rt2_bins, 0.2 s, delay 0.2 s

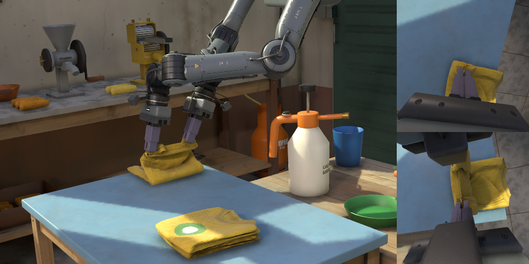R 445 202 889, 42 18 -89, 37 -93 -1, 5. L 567 246 886, 23 11 -97, 37 -93 -1, 4. Base. Camera 764 1896 1337, -20 -95 -24, -97 22 -6

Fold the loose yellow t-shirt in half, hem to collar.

0 130 121 119 135 131 128 255 130 121 119 135 130 128 255 128 128 128
